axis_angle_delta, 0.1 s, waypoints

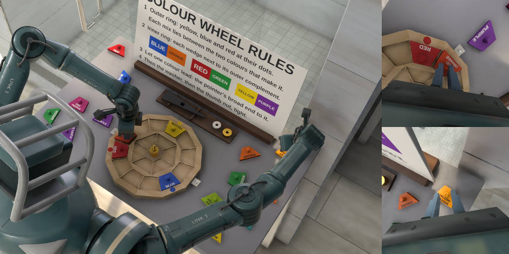R 687 -363 53, 33 27 -90, 64 -77 1, 27. L 429 90 41, 0 9 -100, 83 56 5, 12. Base. Camera -205 -528 1401, 47 29 -83, 56 -83 4

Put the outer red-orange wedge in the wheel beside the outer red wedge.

right position: -0.1 0.0 0.1; rotation: 0.23 0.21 0.95 0.5
left position: 0.0 -0.6 -0.2; rotation: 0.39 -0.33 -0.86 0.9; gripper: 0.8
base: 0.0 0.0 0.0
